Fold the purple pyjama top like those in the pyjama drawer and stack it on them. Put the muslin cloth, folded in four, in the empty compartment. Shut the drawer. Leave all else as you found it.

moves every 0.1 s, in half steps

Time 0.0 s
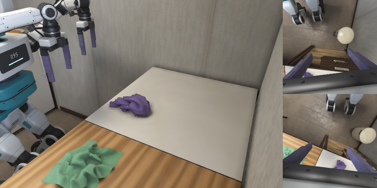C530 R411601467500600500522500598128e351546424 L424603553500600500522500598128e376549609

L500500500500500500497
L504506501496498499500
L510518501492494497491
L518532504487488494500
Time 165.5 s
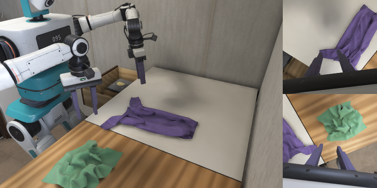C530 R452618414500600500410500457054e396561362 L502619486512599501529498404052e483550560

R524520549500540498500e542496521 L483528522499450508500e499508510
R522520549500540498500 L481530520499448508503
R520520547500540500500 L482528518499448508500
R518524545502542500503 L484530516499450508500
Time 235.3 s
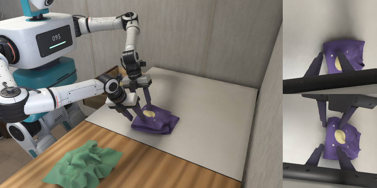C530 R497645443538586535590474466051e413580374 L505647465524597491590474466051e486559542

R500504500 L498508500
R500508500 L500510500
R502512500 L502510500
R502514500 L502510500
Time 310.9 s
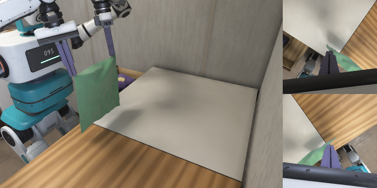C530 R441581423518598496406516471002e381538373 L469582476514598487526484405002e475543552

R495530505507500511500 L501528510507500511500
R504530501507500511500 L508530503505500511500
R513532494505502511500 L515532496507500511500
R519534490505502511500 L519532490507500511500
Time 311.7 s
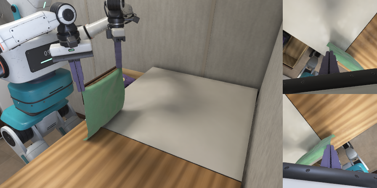C530 R448596420505600503404505472002e388546371 L477596473500600494527494404002e479550549

R533534482502500502500 L531534482503500504500
R533534482501500504500 L533534482503500504500
R535534482503500504500 L535534480501500504500
R535534480501500504500 L535534480501500504500
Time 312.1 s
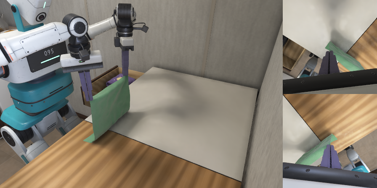C530 R455603416501600505404503472002e392551372 L484603469496600496527498404002e481553545

R535534480501500504500 L535534480502500502500
R535534480501502504500 L535536482502500502500
R535536480502502502500 L535536482502500502500
R533536482502500500500 L535534480502500502500
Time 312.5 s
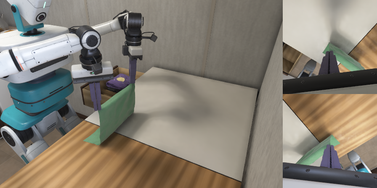C530 R463611412498600506404500473002e397555374 L492611465494600498527500404002e483557539

R533534482 L531534480
R533534482500500500500 L533534482
R533536482 L532536484
R533536480 L533536482
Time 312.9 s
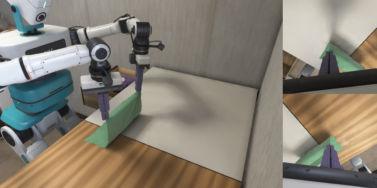C530 R470619408498600507404500472002e401560375 L499619461493600499527501404002e484561534

R533534482 L533536480
R533534482 L533534482
R533536482 L533536482
R531534482 L530534484
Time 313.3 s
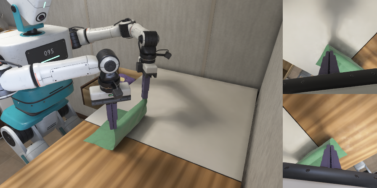C530 R477626404498600507404500472002e405564378 L506626457493600499527501404002e484565529

R526528487 L524528485
R517520490 L519518490
R509510495 L511510495
hold
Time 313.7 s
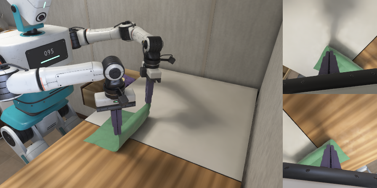C530 R480630402498600507404500472002e408567380 L509630455493600499527500404002e485567525

hold
hold
R500500500
hold
hold
L498500500
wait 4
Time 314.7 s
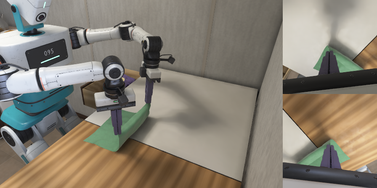C530 R480630402498600507404500472002e408567380 L509630455493600498527500404002e485567525

R492496503 L491496505
R483492508 L481492510
R472490515 L468490516500498500500
R463490517500498500500e475484479 L459490519
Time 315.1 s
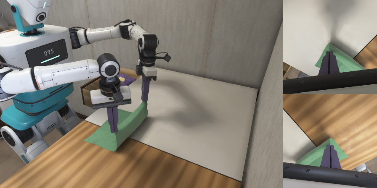C530 R475628404499600506404501472002e405566378 L504628458494600498528500404002e485566529

R461492519 L459492519500498500500
R461494517500498502500 L459494519
R461500517 L460498517498498500500
R461502517500498500500 L460502517
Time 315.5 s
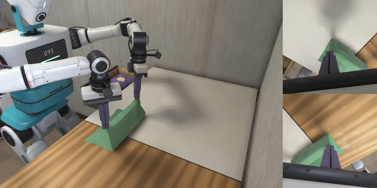C530 R467628408499600506404500471002e400563373 L495627461495600497529499404002e485565536

R464504516501498496500 L460506517498498500500
R464508516 L461508517498498498500
R466512514499500496500 L462512515498498498500
R468514514499498496500 L464514514496500498500
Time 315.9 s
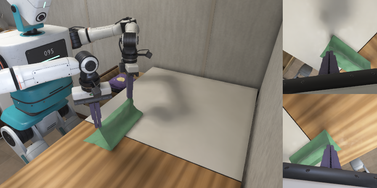C530 R459630411502600505405504470002e395563369 L486629465497600495531496405002e485566542

R468514512 L468516514496500498500e497498524
R472516511500500498500 L472516513
R474520511501500496500 L474518511498500498500
R476524511501498496500 L475524509496500498500
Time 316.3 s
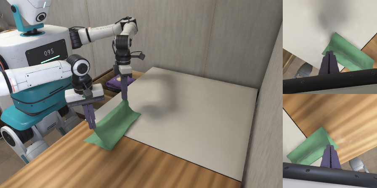C530 R453633414505600505405506469002e390564366 L480633467499600493530493405002e484566547

R479526509501498496500 L477526509
R481526508501500496500 L481526508498500500500
R483526506 L483526506496500498500
R485526506501500496500 L485526506
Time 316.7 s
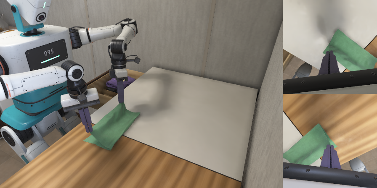C530 R449639416508600505406509468002e387567363 L476639469501600490530491405002e484569550

R487526506 L485526506498500500500
R487526506500500498500 L487526506498500500500
R489524505500500498500 L489526507498500498500
R491524505 L491524505496500498500
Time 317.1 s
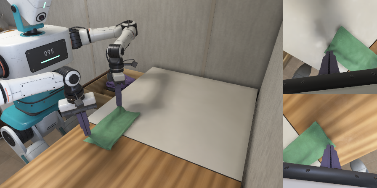C530 R447645417510599505406511468002e386570362 L473645470502599489530489405002e484571552

R494520503500500498500 L494518501
R496514501 L498514502
L498508500
R500502500
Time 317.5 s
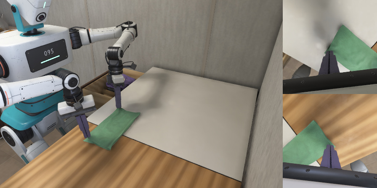C530 R446647417511599506406512468002e385571361 L473647470502599488530488405002e484573553

L500500500
hold
hold
R502504500 L500504500
R502510498 L502510498
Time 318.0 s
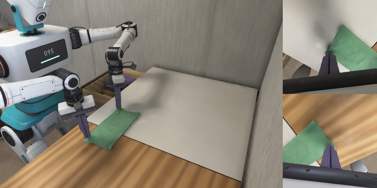C530 R446648417510599506406512468002e385571362 L473648470502599488530488405002e484573552

R502516498 L502516498
R502516498500500498510 L502516498500500500505
R500510498500500498506 L502510500
R498504500500500500510 L500504502500500500510
